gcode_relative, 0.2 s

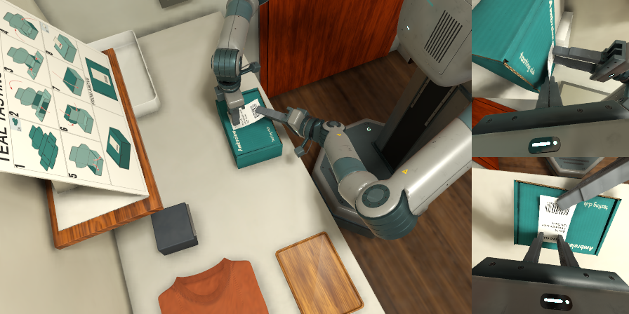R 636 -153 895, 0 0 -100, 6 100 0, 36. L 548 -132 903, 53 -81 -26, 41 -3 91, 0. Base. Camera 805 488 1887, -11 -45 -89, -93 36 -7

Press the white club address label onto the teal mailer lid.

T1 G91 G1 X-0.2 Y0.3 Z-4.6
T2 G91 G1 X-0.2 Y-0.3 Z0.1 A0.0 B0.0 C0.0 S0.4
